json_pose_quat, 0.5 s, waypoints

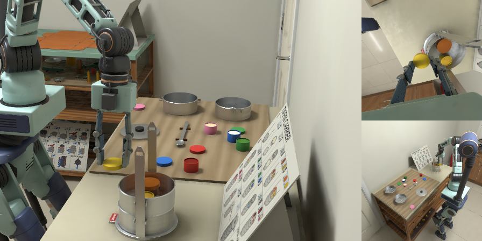R 416 -347 1012, -1 -12 -99, 100 -1 -1, 50. Base. Camera 748 -1457 1552, -14 92 -36, 99 16 2
{"arm": {"position": [0.416, -0.347, 1.012], "rotation": [0.039, 0.711, 0.701, -0.048], "gripper": 0.050}, "base": [0.000, 0.000, 0.000]}

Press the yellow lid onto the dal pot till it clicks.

{"arm": {"position": [0.503, -0.379, 1.012], "rotation": [0.044, 0.701, 0.710, -0.051], "gripper": 0.040}}
